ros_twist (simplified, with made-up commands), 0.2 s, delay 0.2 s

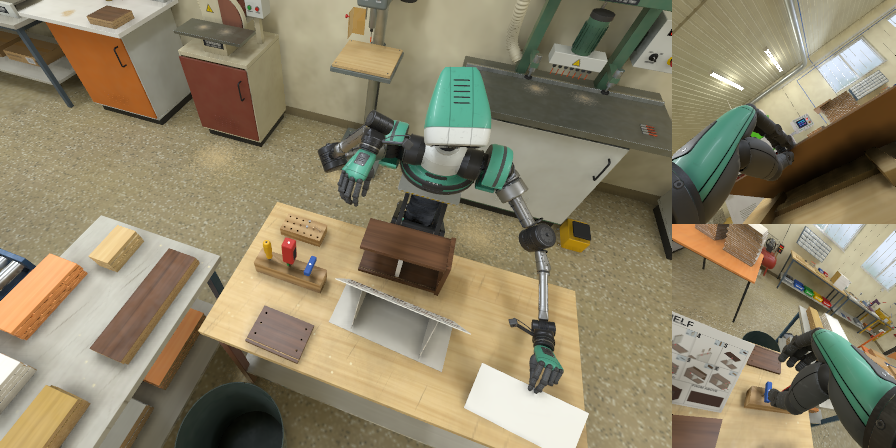R 542 -220 445, 21 5 -98, 95 -25 19, 42, tips 15 18 124, 21 75 125, 4 75 125, -13 76 122, -28 78 109. L 780 450 86, 90 -10 -43, -43 3 -90, 0, tips 15 -39 123, 24 -49 125, 6 -50 124, -10 -43 57, -21 -41 52. Base. Camera 1212 -79 1209, -58 -18 -80, -34 94 3

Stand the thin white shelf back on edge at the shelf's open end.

right_twist: {linear: {x: 0.000, y: 0.000, z: 0.000}, angular: {x: 0.00, y: 0.00, z: 0.00}}
right_gripper: {position: 0.042}
right_thumb: {thumb_x: 0.000, thumb_y: 0.000, thumb_z: 0.000}
right_index: {index_x: 0.000, index_y: 0.000, index_z: 0.000}
right_middle: {middle_x: 0.000, middle_y: 0.000, middle_z: 0.000}
right_ring: {ring_x: 0.000, ring_y: 0.000, ring_z: 0.000}
right_little: {little_x: 0.000, little_y: 0.000, little_z: 0.000}
left_twist: {linear: {x: 0.035, y: -0.004, z: 0.098}, angular: {x: 0.00, y: 0.00, z: 0.00}}
left_gripper: {position: 0.000}
left_thumb: {thumb_x: 0.000, thumb_y: 0.000, thumb_z: 0.000}
left_index: {index_x: 0.000, index_y: 0.000, index_z: 0.000}
left_middle: {middle_x: 0.000, middle_y: 0.000, middle_z: 0.000}
left_ring: {ring_x: 0.000, ring_y: 0.000, ring_z: 0.000}
left_little: {little_x: 0.000, little_y: 0.000, little_z: 0.000}
cmd_vel: {linear: {x: 0.000, y: 0.000}, angular: {z: 0.00}}
